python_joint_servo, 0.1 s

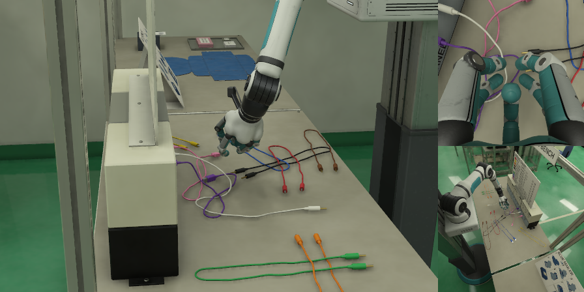R joints -47 77 73 -39 56 -68, 510 294 102, 19 -56 -80, -77 42 -48, 28, tips 0 -25 147, 23 -8 147, 12 16 147, 13 -17 93, -19 -6 147. Torso joints 970. Base. Camera 747 1906 716, -12 -93 -35, -99 12 0
arm.servo_j([-0.825, 1.351, 1.266, -0.681, 0.983, -1.184])
arm.gripper.move(0.028)
arm.move_thumb(0.000, -0.025, 0.147)
arm.move_index(0.023, -0.008, 0.147)
arm.move_middle(0.012, 0.016, 0.147)
arm.move_ring(0.013, -0.017, 0.093)
arm.move_little(-0.019, -0.006, 0.147)
torso.move(0.970)
base.move(0.000, 0.000, 0.000)

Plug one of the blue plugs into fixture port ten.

arm.servo_j([-0.805, 1.415, 1.109, -0.506, 1.103, -1.145])
arm.move_middle(0.012, 0.017, 0.147)
arm.move_ring(0.013, -0.017, 0.094)
